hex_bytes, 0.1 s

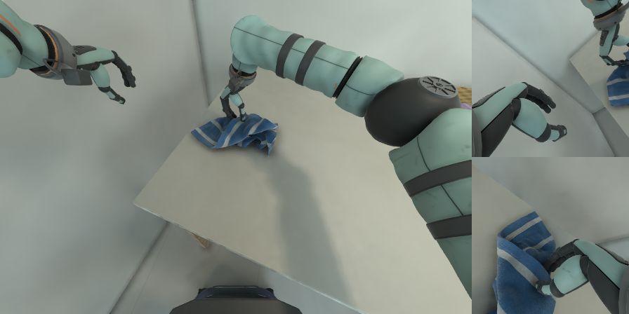R 5 343 391, 29 92 -24, -71 38 59, 27, tips 13 19 105, 18 59 106, 3 59 105. L -237 215 330, 3 98 20, -15 21 -97, 34, tips 12 -16 105, 18 -62 105, 4 -63 106. Base. Head 0 34. Camera 398, 0 81 58, 100 0 0

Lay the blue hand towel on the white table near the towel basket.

8087F08107967FF800E3E80D8527E77F37C17F38007E17F38057FF7FE80080080093C800800800800800800800800800800800800800800
